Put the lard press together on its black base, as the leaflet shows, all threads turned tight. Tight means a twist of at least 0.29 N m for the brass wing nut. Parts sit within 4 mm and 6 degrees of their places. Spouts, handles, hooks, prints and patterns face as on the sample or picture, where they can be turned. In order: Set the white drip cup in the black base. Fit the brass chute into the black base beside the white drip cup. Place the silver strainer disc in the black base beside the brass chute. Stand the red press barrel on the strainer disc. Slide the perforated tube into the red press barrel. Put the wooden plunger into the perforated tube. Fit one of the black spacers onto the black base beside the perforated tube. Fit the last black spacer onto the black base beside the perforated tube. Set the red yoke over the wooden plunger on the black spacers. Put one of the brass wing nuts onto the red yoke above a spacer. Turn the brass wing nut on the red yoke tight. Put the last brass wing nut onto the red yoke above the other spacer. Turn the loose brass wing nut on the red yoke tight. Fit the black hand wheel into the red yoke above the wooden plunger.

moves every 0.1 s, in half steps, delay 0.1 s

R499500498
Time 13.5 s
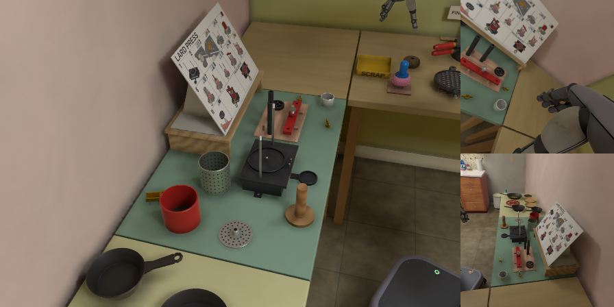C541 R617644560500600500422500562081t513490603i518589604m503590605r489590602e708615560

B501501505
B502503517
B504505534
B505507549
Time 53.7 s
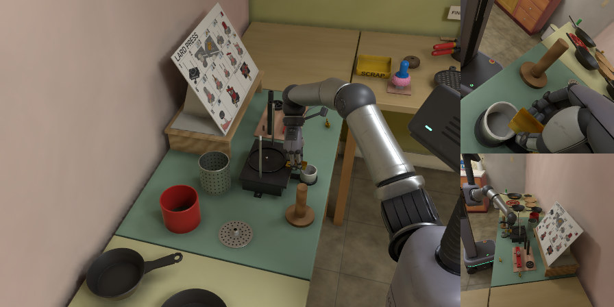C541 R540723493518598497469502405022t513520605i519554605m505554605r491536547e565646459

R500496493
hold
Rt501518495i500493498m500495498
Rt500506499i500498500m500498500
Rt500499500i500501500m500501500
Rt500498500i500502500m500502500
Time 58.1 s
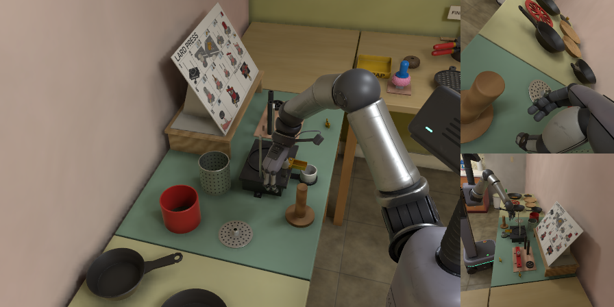C541 R518715460509600498428505431027t513520604i520559605m505559605r491534555e556621430

R402506420505540511500e479486452
R403516424504540510500
R407526428504536510500
R427540444503528508500
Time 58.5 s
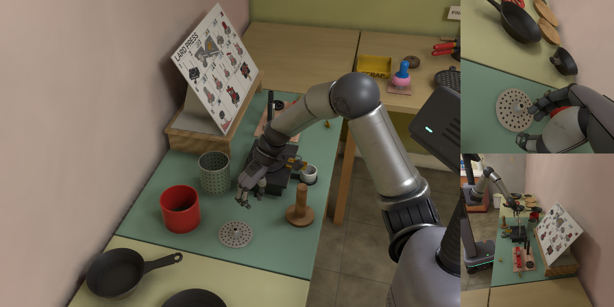C541 R500717446503600499413502451027t513520604i520559605m505559605r491534555e552619423

R450546463502518506500
R475534483502510503500
R491516494
hold
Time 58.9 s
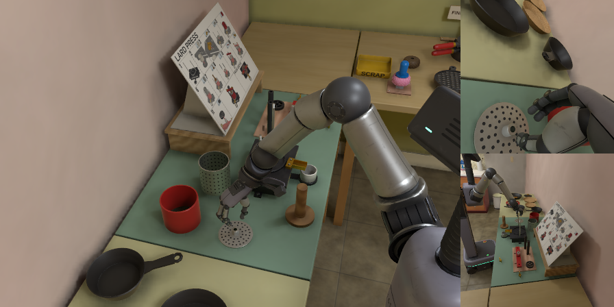C541 R492724440501600500408501461027t513520604i520559605m505559605r491534555e549622425

hold
R501498497
R499502498
R502520499498500501500
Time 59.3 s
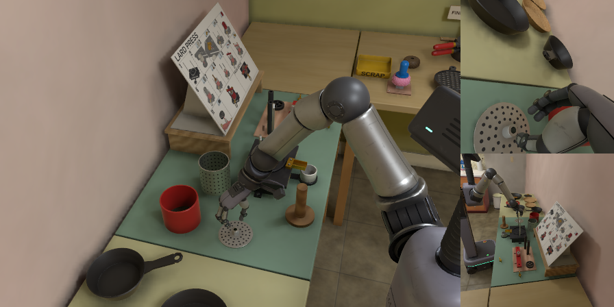C541 R492724440500600500408500461027t513520604i520559605m505559605r491534555e549622425

R502542499e490524532
R503554501e488532541
R500554500e487534539
R501534497e494522528
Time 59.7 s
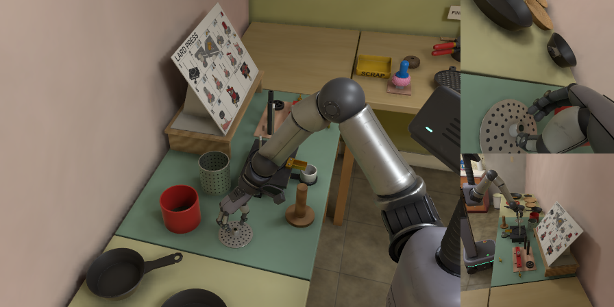C541 R492731440500600499408500461027t513520604i520559605m505559605r491534555e547627432

Re497512514
hold
R502500499
hold
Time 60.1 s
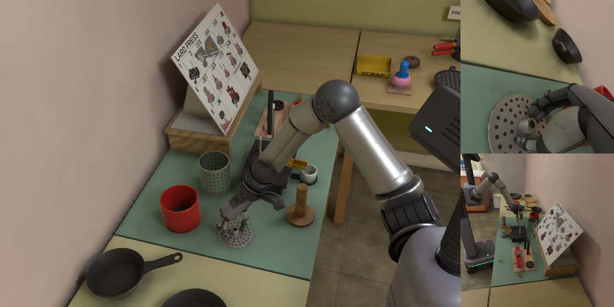C541 R492734440500600500408500461027t513520604i520559605m505559605r491534555e547628433

Rt500504500i500496500m500496500
hold
R501498497t500504500i500495500m500495500
Rt500504500i500495500m500495500
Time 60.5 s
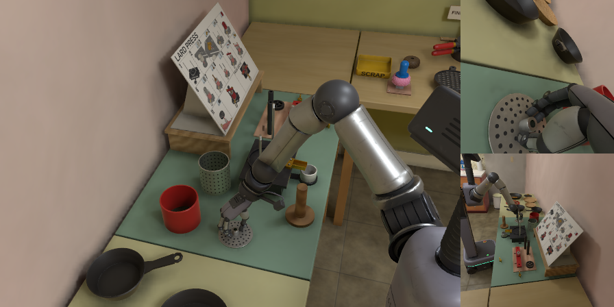C541 R492734440500600500408500461019t513523604i520555605m505555605r491534555e547628433

Ri500495500m500495500
Rt500503500i500495500m500495500
Rt500498500i500495500m500495500
Rt500502499i500499499m500499499
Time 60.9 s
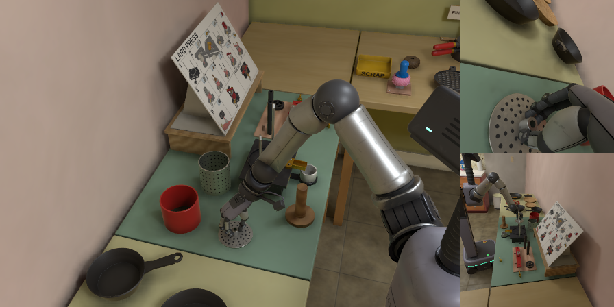C541 R492734440500600500408500461013t513524605i520550606m505550606r491534555e547628433

Rt501509497i499497498m500498498r500500499
Rt501516495i499496498m500496497r500500497
R502494499t501516495i499494498m500494497
R500472500t501514496
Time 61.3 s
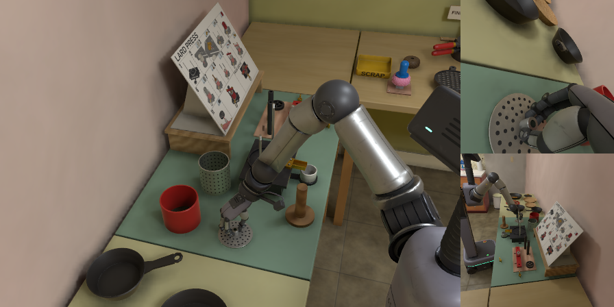C541 R492734440500600499408500461010t513527603i520550605m505550605r491534553e547628433

R497442502501502502500t501513496i499493497r500500498
R489410512501508502500r500500498e512454436
R481390526500516500500r500500498e509454424
R469390548500528500500i499493498r500501498e499468427
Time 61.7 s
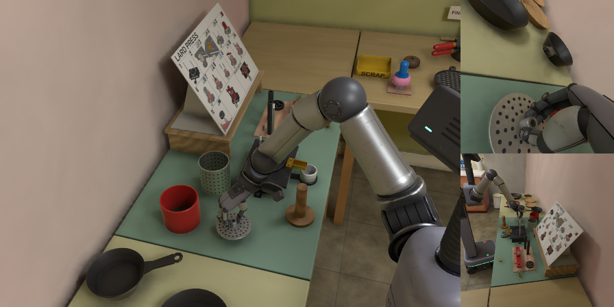C541 R490721442499600500406499465010t513527604i520550605m505550605r491534550e549621424

R459402566500536500500
R454424581500542500500r500501498
R454442588500544500500
R461460591500546500500
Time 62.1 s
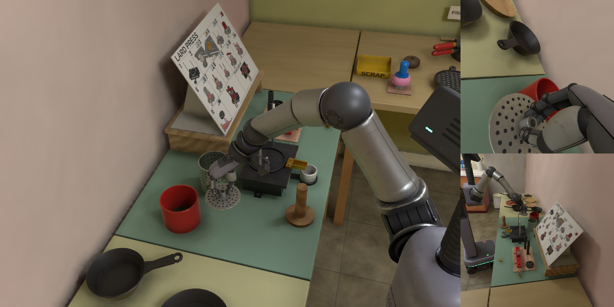C541 R482707456500600499401500488010t513527604i520550605m505550605r491535548e546621417

R469470593500548500500r500501499
R483480596500548500500e464530506
R495486598501546502500e467532511
R513490596503546501500e477526517
